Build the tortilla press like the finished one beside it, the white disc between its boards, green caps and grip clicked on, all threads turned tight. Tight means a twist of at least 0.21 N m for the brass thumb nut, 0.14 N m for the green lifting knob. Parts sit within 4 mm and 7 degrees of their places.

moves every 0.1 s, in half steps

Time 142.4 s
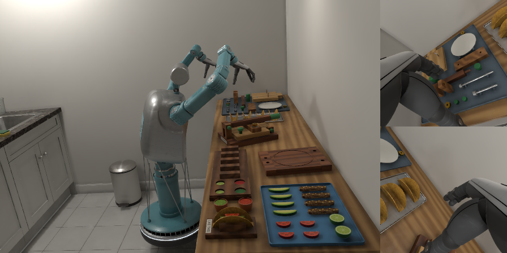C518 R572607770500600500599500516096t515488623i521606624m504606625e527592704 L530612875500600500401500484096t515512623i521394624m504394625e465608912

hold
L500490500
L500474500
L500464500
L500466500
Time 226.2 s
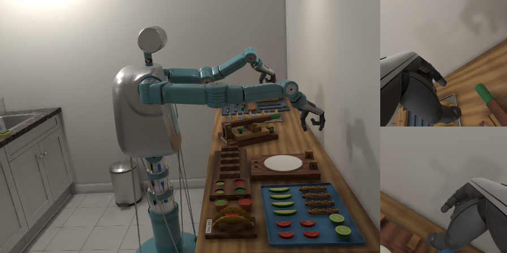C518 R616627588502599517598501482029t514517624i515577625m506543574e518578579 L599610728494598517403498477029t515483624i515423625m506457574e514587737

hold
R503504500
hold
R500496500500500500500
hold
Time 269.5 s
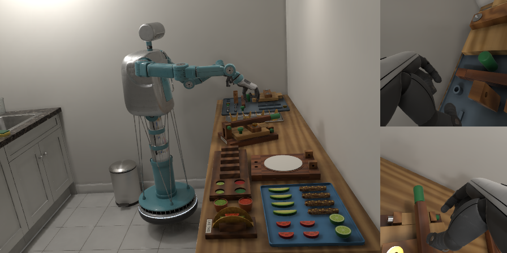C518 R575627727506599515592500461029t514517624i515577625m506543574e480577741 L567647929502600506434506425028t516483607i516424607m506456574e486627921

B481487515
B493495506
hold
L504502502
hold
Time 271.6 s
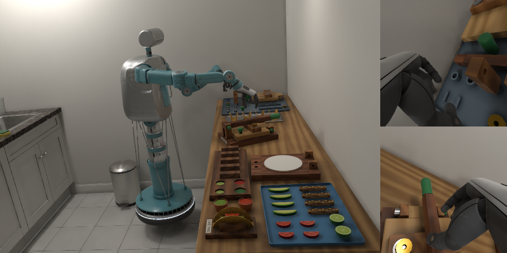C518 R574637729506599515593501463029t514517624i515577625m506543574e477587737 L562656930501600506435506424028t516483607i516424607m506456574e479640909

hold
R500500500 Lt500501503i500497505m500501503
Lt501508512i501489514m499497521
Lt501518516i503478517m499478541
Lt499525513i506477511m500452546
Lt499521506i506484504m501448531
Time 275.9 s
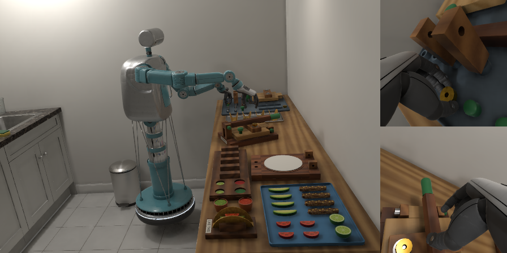C518 R574637729506599515593501463029t514517624i515577625m506543574e477587737 L559678916500600500439500421022t516474624i524437625m506436625e473644912

Lt501491498i499504499m500505498
hold
Li500505498
hold
L500498500t500491498m500506498
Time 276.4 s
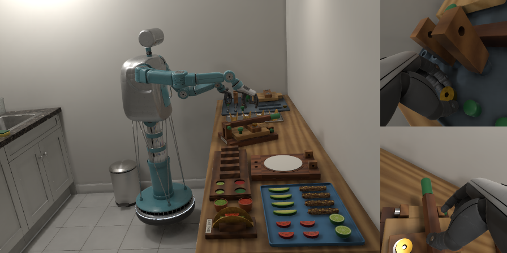C518 R574637729506599515593501463029t514517624i515577625m506543574e477587737 L559678917500600500439500421022t516474624i524437625m506436625e473644912

L500478503500502500500
L501454510500506500500t500490498
L503428524500516500500
L506412537500526500500t501489497i499505499
L507402544500532500500t501488497m499506498
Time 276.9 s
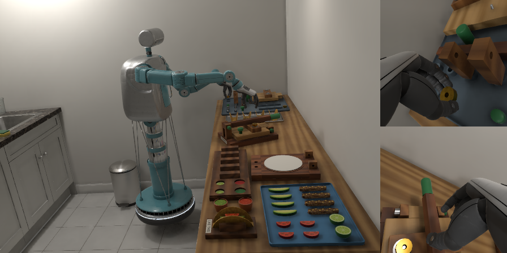C518 R574637729506599515593501463029t514517624i515577625m506543574e477587737 L559662922500600500429500430022t516474624i524437625m507436625e474642917

L505400546500534500500e519468558
L505400546500534500500
L504408544500530500500
L503426534500524500500
L504448523500516500500
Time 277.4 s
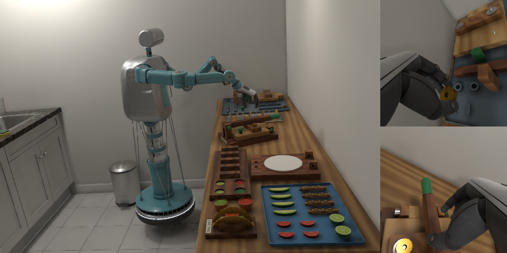C518 R574637729506599515593501463029t514517624i515577625m506543574e477587737 L561639933500600500413500452021t516473624i524437625m506436625e480633930

L502474511500508500500
L501492504
hold
hold
B502502497
B507509489
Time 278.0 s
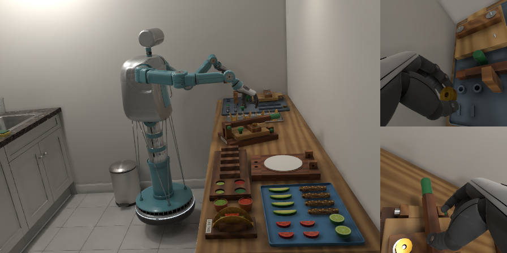C518 R574637728506599515593501462029t514517624i515577625m506543574e477587737 L561637934500600500411500454021t516473624i524437625m506436625e481631931

B515519476
B523529463
B530537452
B536543444
B539546440
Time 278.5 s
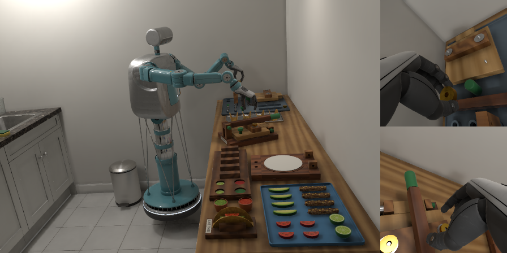C518 R571636719508599514586500449029t514517624i515577625m506543574e476587743 L589637924500600500405500467021t516473624i524437625m506436625e510631934

B540546438
B538544440
B535541445
B529535453
B522528464
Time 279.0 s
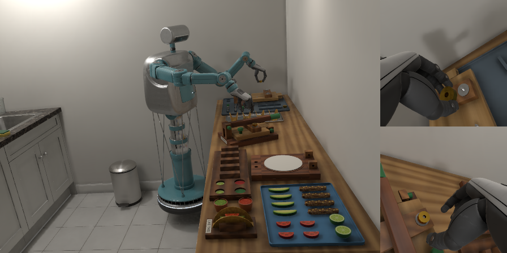C518 R565637707511599512573501431029t514517624i515577625m506543574e476587751 L627637903500600500401500489021t516473624i524437625m506436625e551631930

B515518476
B507508489
hold
hold
hold
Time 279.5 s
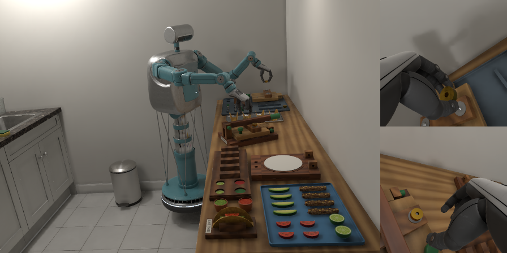C518 R562637705511599512570501428029t514517624i515577625m506543574e477587752 L633637898500600500400500493021t516473624i524437625m506436625e559631928

hold
hold
hold
L501504504500486500500
L504512507500468500500
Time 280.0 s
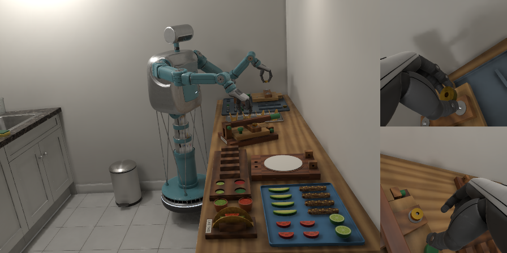C518 R562637705511599512570501428029t514517624i515577625m506543574e477587752 L634637898500600500401500490021t516473624i524437625m506436625e559631928

L506520510500452500500
L506524513500440500500
L508524515500434500500
L508526515500432500500
L508526515500432500500
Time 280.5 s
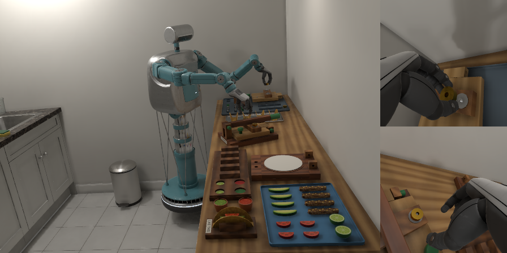C518 R563637705511599512570501428029t514517624i515577625m506543574e477587752 L636644902500600499420500440021t516473624i524437625m506436625e560631919

L506526516500432500500
L506526516502432499500
L508526515503434500500
L508526515500436500500
L506528513500442500500
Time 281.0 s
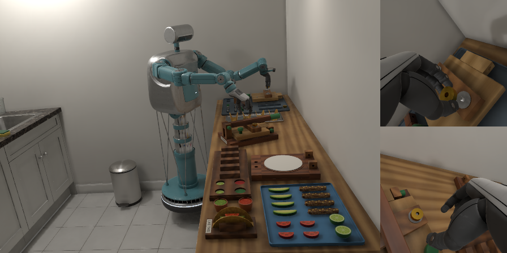C518 R563637705511599512570501428029t514517624i515577625m506543574e477587752 L638651906500600500470500405021t516473624i524437625m506436625e564623908

L504534507500462500500
L501538502
L500526500
L498510501500500500500
hold
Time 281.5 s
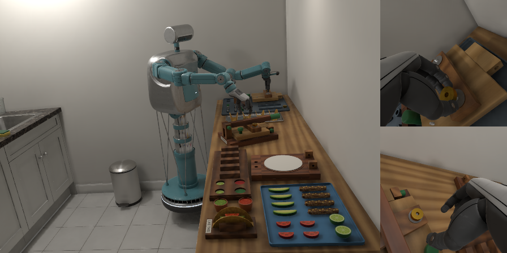C518 R563637705511599512570501428029t514517624i515577625m506543574e477587752 L638658907500600500486500401021t516473624i524437625m506436625e566620905

hold
L501500502
L504502502
L504506502
L501510502
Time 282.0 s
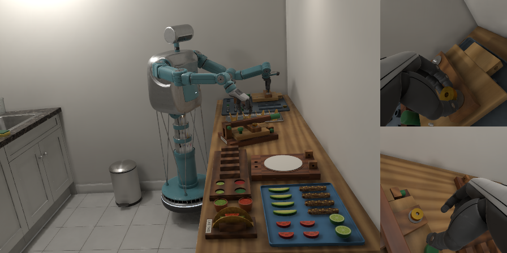C518 R563637705511599512570501428029t514517624i515577625m506543574e477587752 L639659907500600500486500401021t516473624i524437625m506436625e566620905

L500512500
L499510498
L500506500
L500502500
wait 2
L500500500501500502500
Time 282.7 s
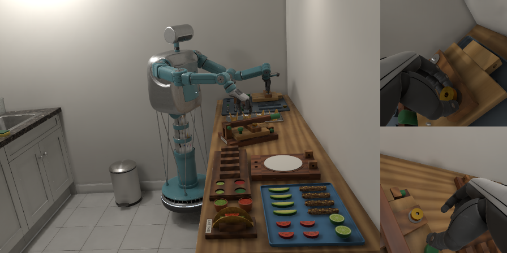C518 R563637705511599512570501428029t514517624i515577625m506543574e477587752 L638660907500600500486500401021t516473624i524437625m506436625e566620905

L500500500501506502500
L501502502500540500500
L503502500500578500500e462570560
L503500500500602500500
L503502500500612500500t499488497i499505498m501506498
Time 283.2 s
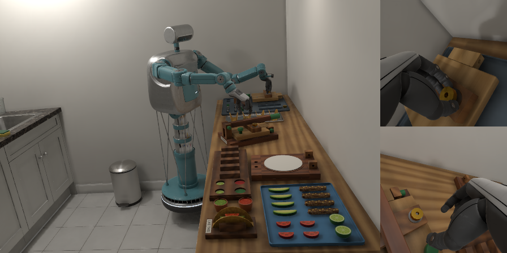C518 R562637705511599512570501428029t514517624i515577625m506543574e477587752 L639660907499600501442500418021t516473624i524438625m506437625e559631915

L503502500500616500500
L502500499500616500500
L503500497499616498500
L503500497499616498500
L502500499498616501500
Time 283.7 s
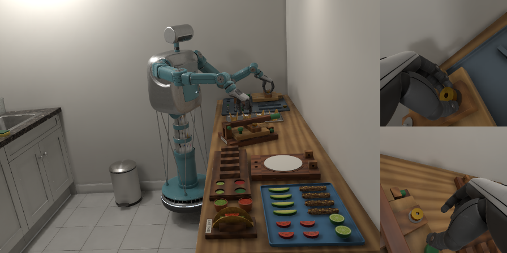C518 R562637705511599512570501428029t514517624i515577625m506543574e477587752 L639661907500600501400500510021t516474624i524438625m507437625e553636938

L500500497498616501500
L500500497497616500500
L502500499497616500500
L502500499497606500500
L500500497497590500500
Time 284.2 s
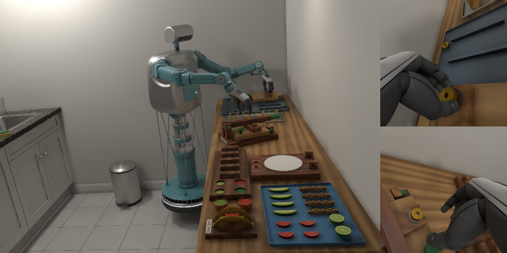C518 R562637705511599512570501428029t514517624i515577625m506543574e477587752 L638661906500600501457499590021t516474624i524438625m507437625e563622943

L500500497499578498500
L500500497500556500500
L500500497498526501500
hold
L500500497500500500500
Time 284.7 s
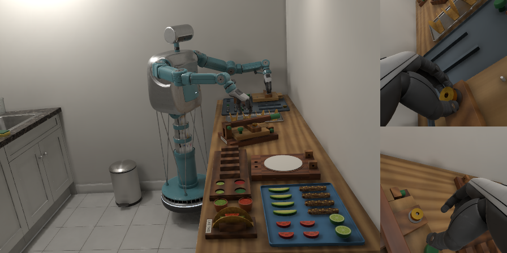C518 R563637705511599512570501428029t514517624i515577625m506543574e477587752 L638661906501600500496500600021t516474624i524438625m507437625e571611936

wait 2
Lt500489497i499503499m499504498
Lt500495499i500502500m500502499
Lt500501500i500499500m501500500
Lm501499500
Lt500501500i500498500m500498500
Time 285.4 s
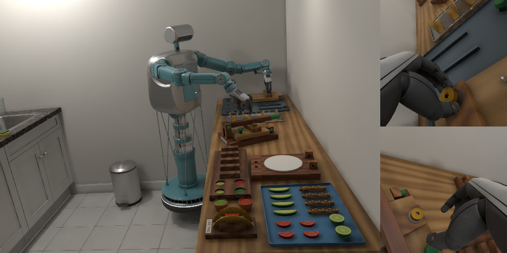C518 R562637705511599512570501428029t514517624i515577625m506543574e477587752 L638661906501600500496500600025t516476624i524437625m508436625e571612936

Lt500501500i500497500m500497500
Lt500503500i500496500m500496500
Lt499504500i500494500m500494500
Lm499495500
Lt499500500i500496501
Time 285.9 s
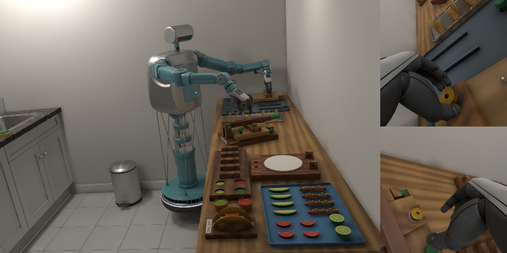C518 R563637705511599512570501428029t514517624i515577625m506543574e477587752 L638661906501600500496500600035t515480624i524431625m507429625e571612935

Lt500498500
L501500502500476500500
L503500500500446500500
L501500502500428500500t500499500
L501500502500414500500
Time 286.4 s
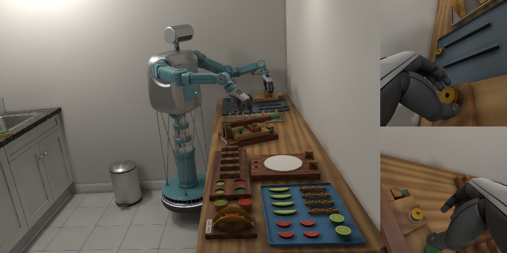C518 R563637705511599512570501428029t514517624i515577625m506543574e477587752 L639661906501600501457499590034t515478624i524429626m506429625e564621942

L500500500498398501500e443560529
L500500500497386500500
L500498500499382498500
L503498500500380500500
L504500502500378500500
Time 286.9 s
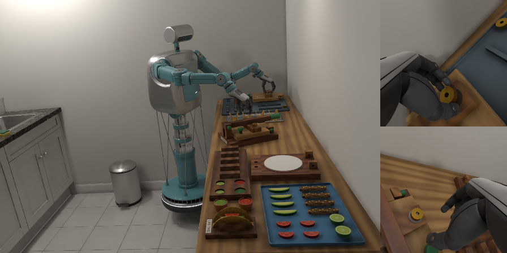C518 R562637705511599512570501428029t514517624i515577625m506543574e477587752 L639661907500600501400500508034t515478624i524429626m506429625e554634942

L501500502500378500500
L500498500500378500500
L500498500501378502500
L500500500501378502500
L497500500503388500500
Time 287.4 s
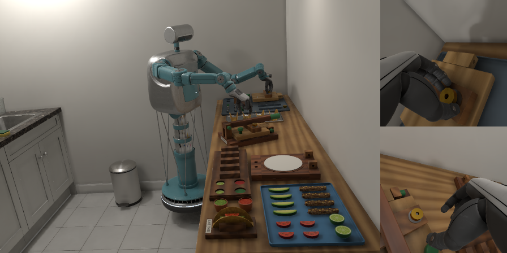C518 R563637705511599512570501428029t514517624i515577625m506543574e477587752 L639661907500600499448499414034t515478625i524429626m506429625e560631917

L496498498504406502500
L497498500501420502500
L499498498500436500500
L499498498500464500500
hold
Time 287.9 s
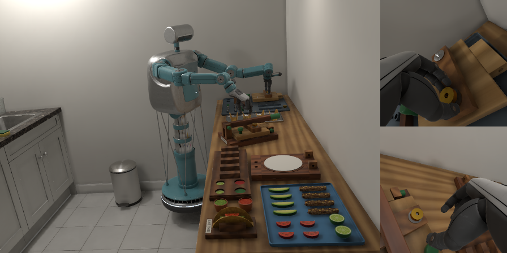C518 R563637705511599512570501428029t514517624i515577625m506543574e477587752 L639660907500600500501500400034t515478625i524429626m506429625e569613903

hold
hold
Lt500496500i500505500m500504500
Lt500495500i500506500m500505500
Lt500495500i500506500m500505500
Lt499500500i500506500m500505500
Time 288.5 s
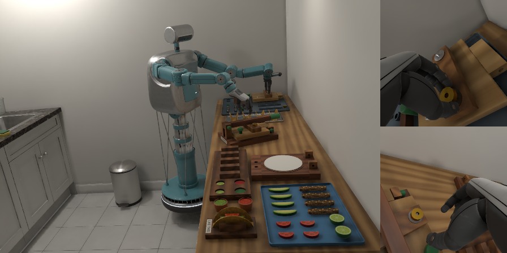C518 R563637705511599512570501428029t514517624i515577625m506543574e477587752 L639660907500600500501500400026t515475625i524434626m506433625e569613903

Lt500501500i500506500m500505500
Li500506500m500505500
Lt500497500i500502500m500501500
Lt500492499i499502499m500501499
Lt501488497i499503498m500502498
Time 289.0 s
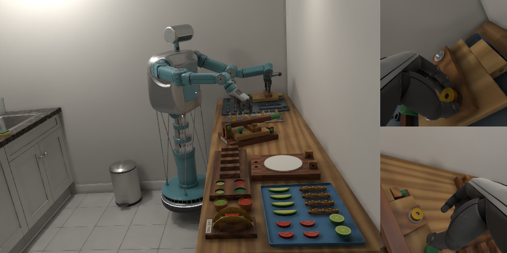C518 R563637705511599512570501428029t514517624i515577625m506543574e477587752 L639660907500600500501500400023t515476625i524439626m506437626e569613903

Lt501486497i499506498m500504498
L500502500500508500500
L501500502500534500500i499508498m500506498e475550511
L501500502500560500500t500487497
L501500502500574500500
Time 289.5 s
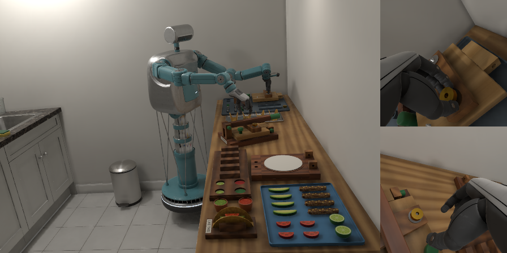C518 R562637705511599512570501428029t514517624i515577625m506543574e477587752 L639661907500600500478500402021t516474625i524439626m507437625e565622906

L503500500500592500500
L502502499500610500500
L502500499500618500500
L502500499500620500500e468530600
L502502499500622500500
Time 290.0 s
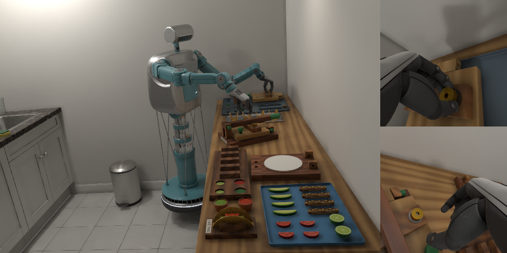C518 R562637705511599512570501428029t514517624i515577625m506543574e477587752 L639661907499600501407500463021t515474625i524439626m507437625e554637926

L499500498500622500500
L499500498497622500500
L500502500497622500500
L500500500498620501500
L500500500498618501500
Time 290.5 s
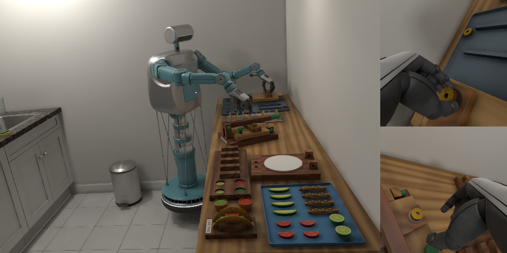C518 R562636705511599512570501428029t514517624i515577625m506543574e477587752 L639661906501600502426499568021t515474625i525439626m507437625e557630944

L500500500496604501500
L500500500497588500500
L501500502498576501500
L502500499498554501500
hold
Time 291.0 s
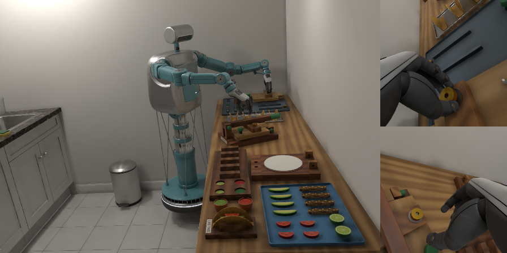C518 R562637705511599512570501428029t514517624i515577625m506543574e477587752 L638661906501600500494500600021t516474625i525439626m507437625e570613936

hold
L500500500
Lt500488497i498506498
Lt500494499i499503499m500502499
Lt500501500i500499500m500499500
hold
Lt500502500i500498500m500498500
Lt500502500i500498500m500498500
Lt500504500i500496500m500496500
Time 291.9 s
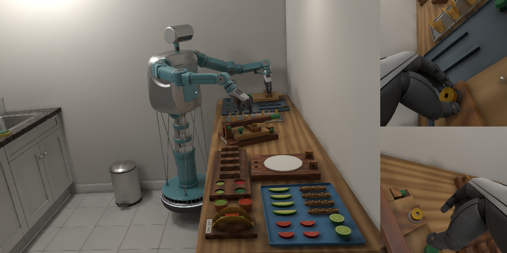C518 R563637705511599512570501428029t514517624i515577625m506543574e477587752 L638661906501600500496500600026t516477625i524437626m507435625e571612935

Lt500505500i500491500m500494500
Lt500502500
Lt500499499i499495499
hold
L500500500500478500500
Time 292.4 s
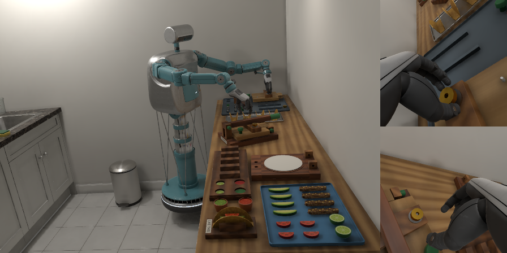C518 R563637705511599512570501428029t514517624i515577625m506543574e477587752 L638661906501600499496501600035t516479624i524429625m507429625e571612935

L503500500500448500500t499499500
L501500502500430500500
L501500502500416500500e445564535
L500500500500398500500
L500500500500384500500
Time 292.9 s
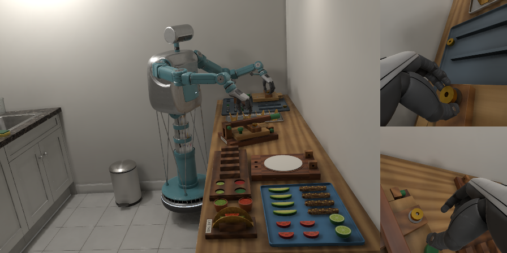C518 R563637705511599512570501428029t514517624i515577625m506543574e477587752 L639661907500600501434499575034t515478624i523429625m507429625e558627945

L502498499499380498500e462550478
L502498499499378498500
L503500500500378500500
L503500500500378500500
L502498499500378500500
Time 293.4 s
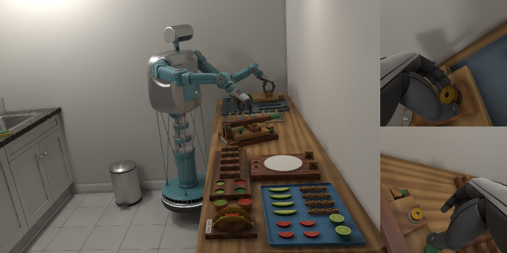C518 R563637705511599512570501428029t514517624i515577625m506543574e477587752 L639661907500600500403500475034t515478624i523429625m507429625e554637931

L500498500500378500500
L500500500501378502500
L499500498501390502500
L499498498501410502500
L499498498501424502500
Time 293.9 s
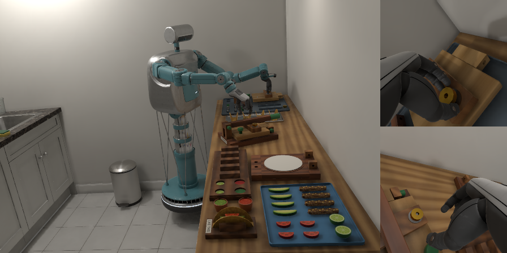C518 R563637705511599512570501428029t514517624i515577625m506543574e477587752 L639661907500600499471499404034t515478624i523429625m507429625e563624907

L499498498501434502500
L499498498501460502500
hold
L500500500500498500500
L500500500
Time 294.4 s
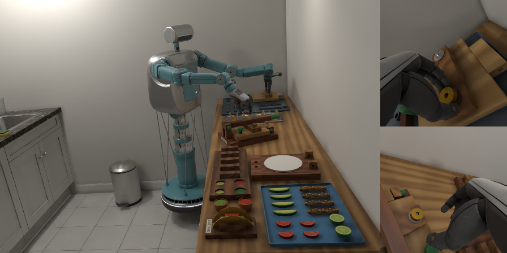C518 R563637705511599512570501428029t514517624i515577625m506543574e477587752 L639661907499600500502500400034t515478624i523429625m507429625e569611902

hold
Lt500498500i500501500m500503500
Lt500496500i500504500m500505500
Lt500496500
Lt500496500m500505500
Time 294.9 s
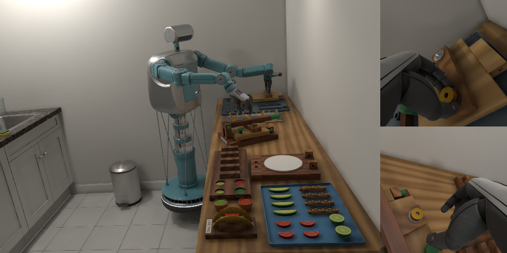C518 R563637705511599512570501428029t514517624i515577625m506543574e477587752 L639661907499600500501500400028t515475624i523432625m507433625e569612902

Lt500501500i500503500m500505500
Li500503500m500505500
Li500503500m499500500
Li500503501
Li500503501
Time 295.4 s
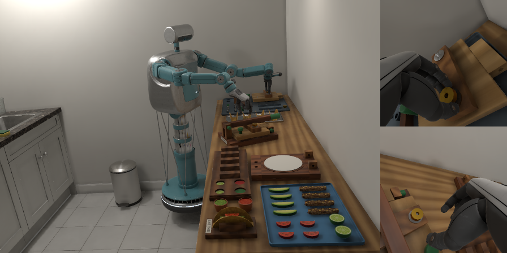C518 R563637705511599512570501428029t514517624i515577625m506543574e477587752 L639661907499600500501500400026t515477624i523436626m506435625e569612902

Li500504500
Li500506500
Lt500498500i500502499m500501500
Lt501494499i500504499m500503499
hold
L500500500500504500500t500494499m500503499
L502500499500528500500t500493499i499505499
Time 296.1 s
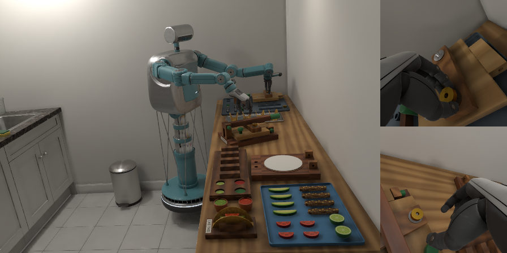C518 R563637705511599512570501428029t514517624i515577625m506543574e477587752 L639661907499600500500500400023t515475624i524438626m506436625e569612902

L502500499500554500500t500492499i499505498m500503499
L500500500500568500500i499506498m500504499
L500500500500580500500t501491498e459576563
L500500500500600500500t500492498
L499500498500616500500t500491498
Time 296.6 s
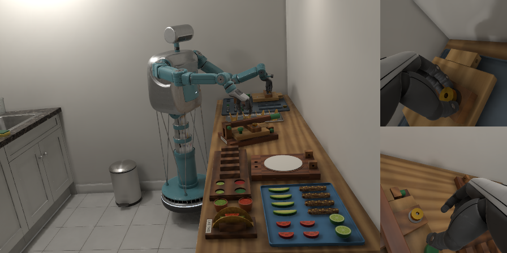C518 R563637705511599512570501428029t514517624i515577625m506543574e477587752 L639661907499600501438500421022t516475624i524439625m506437625e559632915

L499500498499622498500t500490497i499506498m500504498
L499500498499622498500t500489497i498507498m500505498
L500500500500620500500
L500500500498620501500
L498500501498622501500
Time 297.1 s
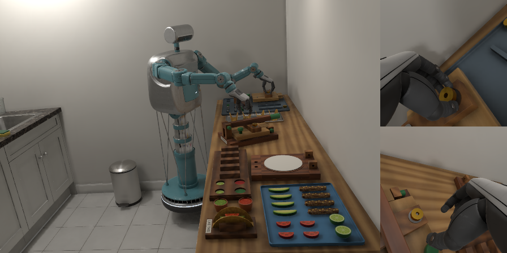C518 R562637705511599512570501428029t514517624i515577625m506543574e477587752 L639661906500600502402500521021t516474624i524438626m506437625e553635939

L500500503497620500500
L500500503498620501500
L500498503498610501500
L503498503497592500500
L503500503498578501500
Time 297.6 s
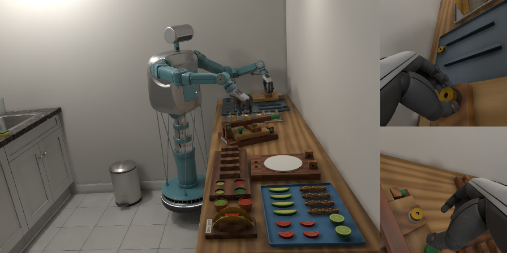C518 R562637705511599512570501428029t514517624i515577625m506543574e477587752 L639661906501600501466500594021t516474624i524439626m506437625e564621942

L501498502498564501500
L501498502498538501500
hold
hold
Lt498490498i499506498
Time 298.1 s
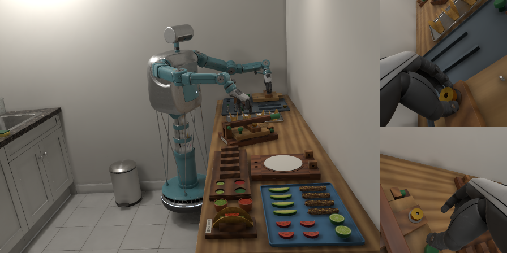C518 R563637705511599512570501428029t514517624i515577625m506543574e477587752 L639661906500600499496501600021t516474624i524438626m506437625e571611935

Lt499496499i500503499m500502499
Lt500501500i500499500m500499500
hold
Lt500502500i500498500m500498500
Lt500502500i500498500m500498500
Lt500504500i500496500m500496500
Lt500504500i500492500m500494500
Lt499502500
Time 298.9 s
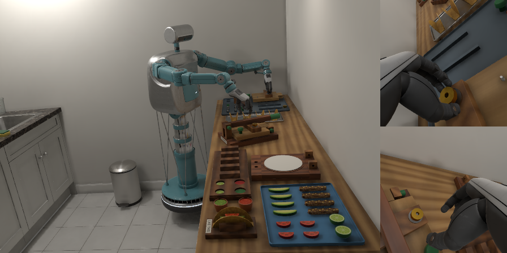C518 R563637705511599512570501428029t514517624i515577625m506543574e477587752 L639661907500600499496501600033t516479624i524431626m506431625e571611935

Lt499499500
Li500499499
L500500500502478499500
L500500500500450500500
L498500501500432500500
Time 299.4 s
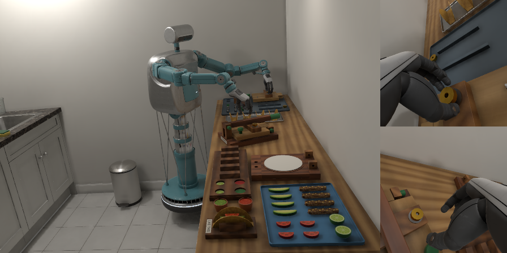C518 R563637705511599512570501428029t514517624i515577625m506543574e477587752 L639661907501600500473500596034t515478624i524429625m506429625e567617939

L501500502500418500500
L502500499500400500500e443562529
L500498497497386500500
L500498497497380500500
L502498499499378498500
